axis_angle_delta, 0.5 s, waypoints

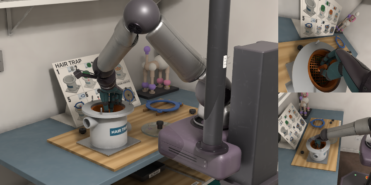R 492 86 141, 0 0 -100, 63 -78 0, 8, tips 15 34 124, 24 57 125, 7 58 125, -10 43 56, -22 42 51. Base. Camera -712 1014 685, 71 -64 -29, -67 -74 0

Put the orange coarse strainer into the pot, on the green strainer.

position: -0.1 0.0 -0.2; gripper: 1.3; thumb: 0.0 -0.4 0.0; index: 0.0 0.3 0.0; middle: 0.0 0.3 0.0; ring: 0.0 0.0 0.0; little: 0.0 0.0 0.0
